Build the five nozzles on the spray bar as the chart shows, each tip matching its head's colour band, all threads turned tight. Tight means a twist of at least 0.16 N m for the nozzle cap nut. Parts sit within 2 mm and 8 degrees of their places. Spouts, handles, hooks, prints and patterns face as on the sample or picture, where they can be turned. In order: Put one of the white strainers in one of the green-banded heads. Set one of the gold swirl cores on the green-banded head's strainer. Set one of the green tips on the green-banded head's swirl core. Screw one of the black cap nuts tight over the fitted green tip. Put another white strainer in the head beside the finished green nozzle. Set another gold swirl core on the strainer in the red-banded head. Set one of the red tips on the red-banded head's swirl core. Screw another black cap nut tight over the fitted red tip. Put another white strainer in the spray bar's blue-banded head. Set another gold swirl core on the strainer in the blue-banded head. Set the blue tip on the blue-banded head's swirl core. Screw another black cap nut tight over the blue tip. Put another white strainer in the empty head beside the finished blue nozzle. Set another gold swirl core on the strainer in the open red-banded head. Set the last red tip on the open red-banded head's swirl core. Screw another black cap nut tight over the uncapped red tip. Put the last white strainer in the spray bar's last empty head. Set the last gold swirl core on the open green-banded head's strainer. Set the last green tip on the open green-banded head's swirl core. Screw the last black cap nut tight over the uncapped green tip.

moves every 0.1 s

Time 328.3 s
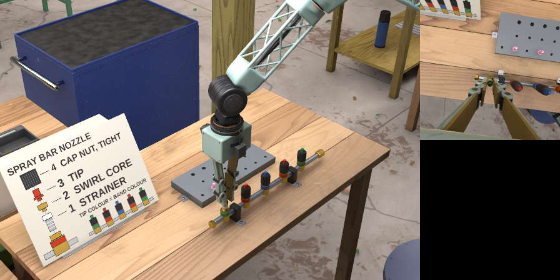C535 R512782585500600500572500570025e596619613

hold
hold
hold
R500491500
R500482503500499500500
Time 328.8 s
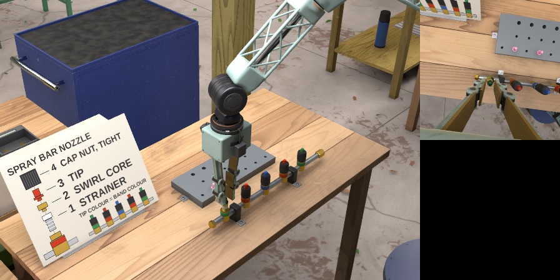C535 R512779585500600500572500570026e596618613

R500478514500493500500
R500483528500486500516
R500491542500480500500
R501498552500475499500
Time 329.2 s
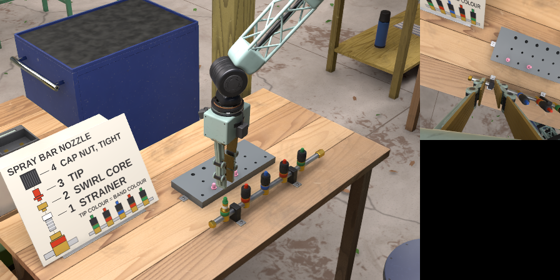C535 R512773599499600500553501585034e598611620

R501502556500473499500
R501504557500473499500
R501505556501472500500
R500507557501472500500
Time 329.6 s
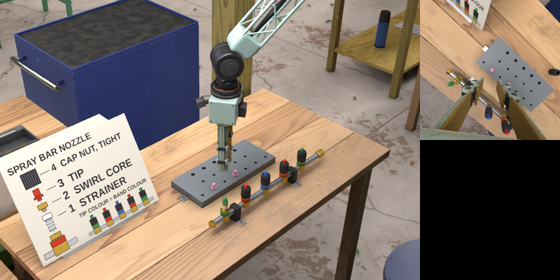C535 R512775623500600499515501599042e596609635

R500508556501473500500
R501509556501473500500
R501510555501473500500
R501510555502472500500
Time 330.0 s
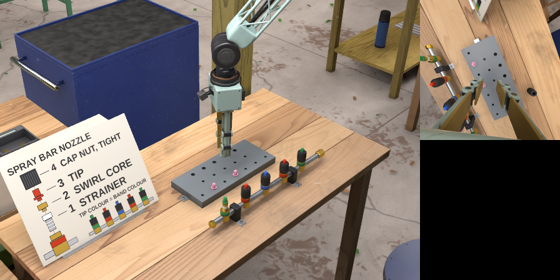C535 R512779647500600499474501597042e594610650

R500511555502473500500
R501511555501473500500
R501512555501473500500
R500513554501473501500
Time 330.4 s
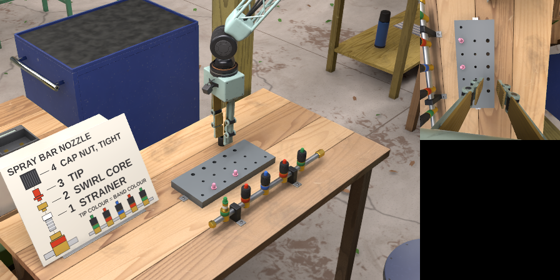C535 R512784671501600499438501578042e592613665

R500515552501473501500
R501516549502473500500
R501516540502475500500
R500515530501478501500
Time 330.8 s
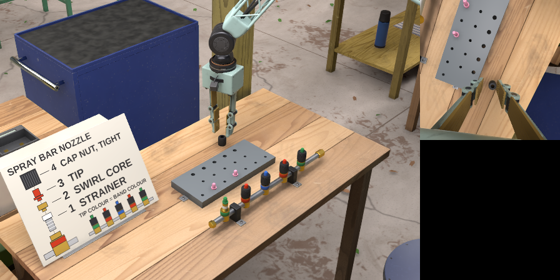C535 R511791690501600499413501549042e590619678

R500513518501483501500
R500510510502489501500
R500505503502495501500
R500502501501498500500
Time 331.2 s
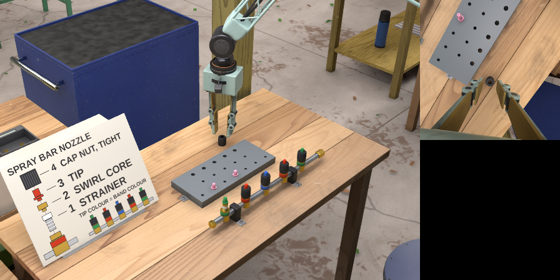C535 R511795694500600500407500536042e589622681

hold
hold
R500506499
R500511499
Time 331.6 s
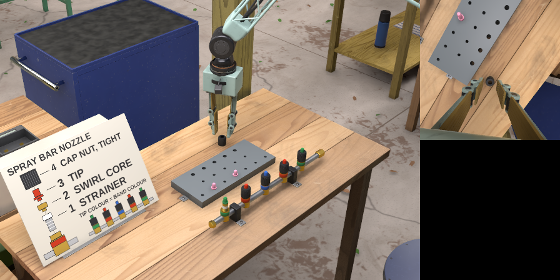C535 R511796694500600500406500535042e588622681

R500514499
R500512500
R500510500
R500509500
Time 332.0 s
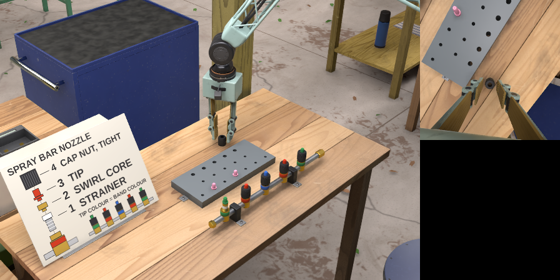C535 R511801694501600500406501535042e586626681

R500506500
R500503500
R500502500
R500501500500500500478
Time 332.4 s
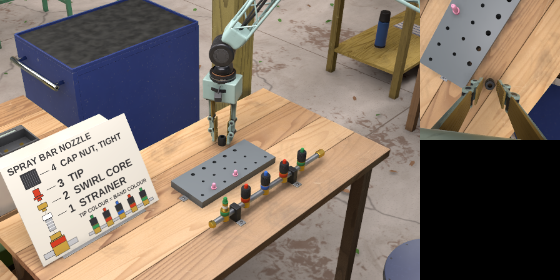C535 R511803694500600500406500535042e586627682

R500500500
hold
hold
hold
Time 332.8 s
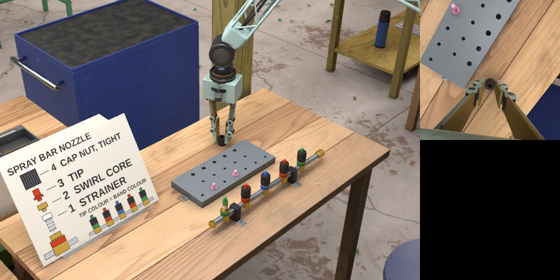C535 R511802694500600500406500535029e586627682

hold
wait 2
R500494500
R500486499
R500475493500494500500
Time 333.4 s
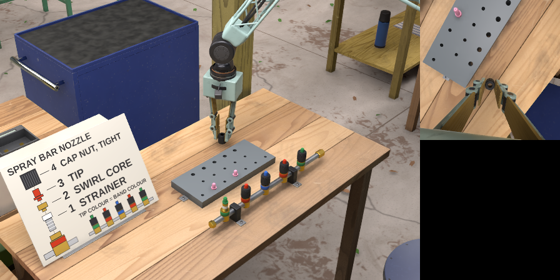C535 R511799693500600500406500535029e587625681

R500469486500487500500
R500466474500481499500
R500467464500477499500
R499471457500475499500
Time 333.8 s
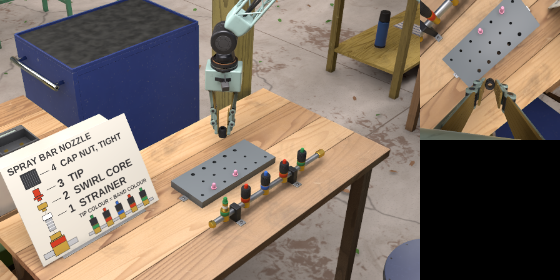C535 R511784681499600500400499505029e591615674

R499475453500475499500
R499480451499475499500
R499482450499474499500
R500484450499475500500
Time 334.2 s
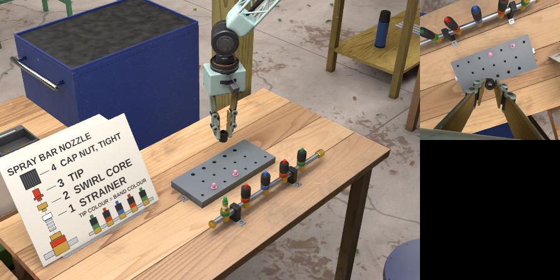C535 R511776660500600501406500467029e595608660

R499487450499475500500
R499488449499475499500
R499490448499475499500
R499492447499475500500
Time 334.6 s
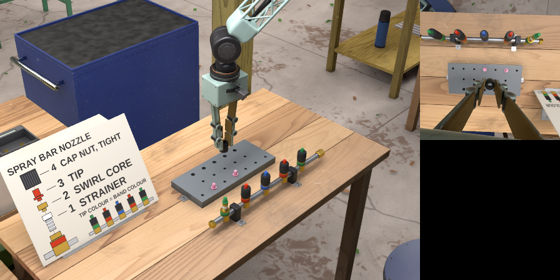C535 R511771638500600501424501435029e597606647

R500492447499475500500
R500494448499475500500
R499496448499475500500
R499497447498475500500
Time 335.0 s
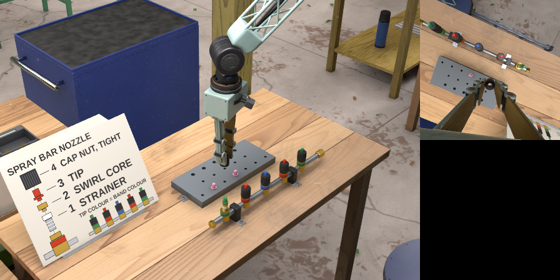C535 R512768615500600501454501411029e599606633

R499497447498475500500
R499500448499475500500
R499502450499475500500
R500504458499477500500
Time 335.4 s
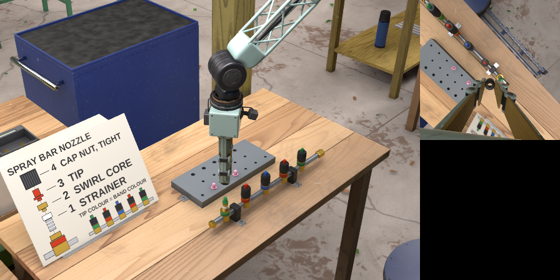C535 R512768593500600501490502400029e600609620

R500506467498480500500
R500508479498485500500
R499509489499490500500
R500505496499495501500
